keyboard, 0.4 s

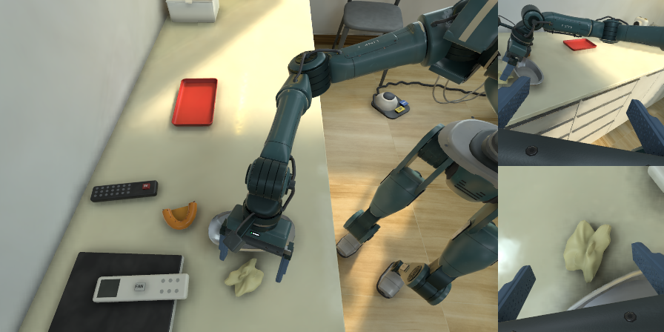R -11 555 133, -16 89 -42, -93 0 36, 110. L 397 329 96, -70 25 67, 69 0 73, 110. Camera 1478, -2 83 56, 100 3 0

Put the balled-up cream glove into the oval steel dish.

R> a3 f21 s8
